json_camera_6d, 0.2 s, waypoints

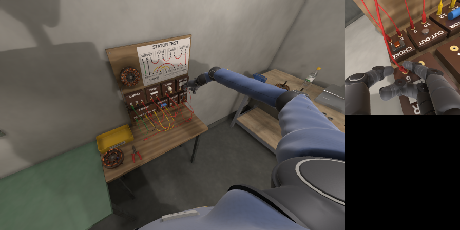R 131 -242 1146, -34 5 94, -93 -17 -33, 2, tips 0 -32 170, 15 10 177, -15 -25 120. Base. Head -20 45. Camera 930, 0 -70 -72
{"arm": {"position": [0.131, -0.242, 1.146], "rotation": [-0.140, 0.984, -0.106, -0.928, -0.168, -0.332], "gripper": 0.002, "thumb": [0.000, -0.032, 0.170], "index": [0.015, 0.010, 0.177], "middle": [-0.015, -0.025, 0.120]}, "base": [0.000, 0.000, 0.000], "head": [-0.342, 0.792]}

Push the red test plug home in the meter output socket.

{"arm": {"position": [0.131, -0.243, 1.146], "rotation": [-0.139, 0.985, -0.106, -0.928, -0.167, -0.332], "gripper": 0.000, "thumb": [0.000, -0.033, 0.169], "index": [0.015, 0.003, 0.172], "middle": [-0.015, -0.025, 0.120]}, "base": [0.000, 0.000, 0.000], "head": [-0.342, 0.792]}
